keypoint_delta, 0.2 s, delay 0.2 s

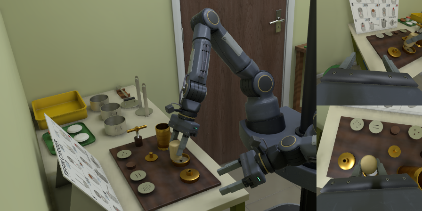R -11 708 1093, -40 87 -30, -61 0 79, 37. L 125 685 865, -89 44 7, 8 0 100, 82. Base. Camera 786, -4 43 90, 99 10 0

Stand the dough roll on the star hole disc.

R514501515499500503504500496 L500500500
